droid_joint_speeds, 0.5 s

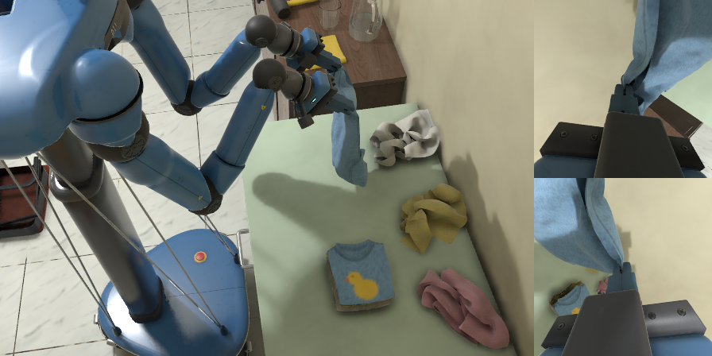R joints -35 15 126 -27 -92 -69, 556 -8 1182, 81 0 -59, 59 1 81, 3. L joints -14 9 136 -12 -92 -81, 555 141 1182, 81 0 -59, -59 -1 -81, 3. Torso joints 765. Base. Camera 297 -898 2172, 4 58 -81, 99 -13 -5

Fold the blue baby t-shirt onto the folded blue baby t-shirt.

[0.00, 0.00, 0.00, 0.00, 0.00, 0.00, 0.99, 0.00, 0.00, 0.00, 0.00, 0.00, 0.00, 1.00, 0.000, 0.000, 0.000, 0.000]
